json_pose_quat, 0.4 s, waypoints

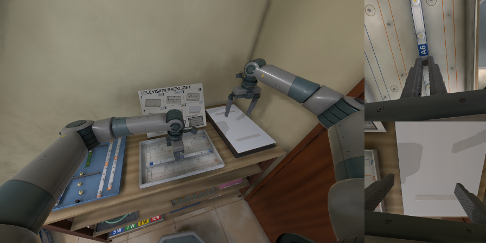R 660 -415 173, 0 0 -100, 0 -100 0, 128. L 508 -35 37, 0 -1 -100, -99 -11 0, 13. Base. Camera 140 -14 610, 75 -10 -66, -14 -99 0
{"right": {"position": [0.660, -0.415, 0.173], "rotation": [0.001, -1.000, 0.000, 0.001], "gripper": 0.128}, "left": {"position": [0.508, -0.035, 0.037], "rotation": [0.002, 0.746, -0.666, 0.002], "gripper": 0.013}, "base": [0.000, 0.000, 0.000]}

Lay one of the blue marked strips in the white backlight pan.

{"right": {"rotation": [0.000, -1.000, 0.000, 0.000]}, "left": {"position": [0.508, -0.035, 0.020], "rotation": [0.000, 0.746, -0.666, 0.003], "gripper": 0.009}, "base": [0.000, 0.001, 0.000]}
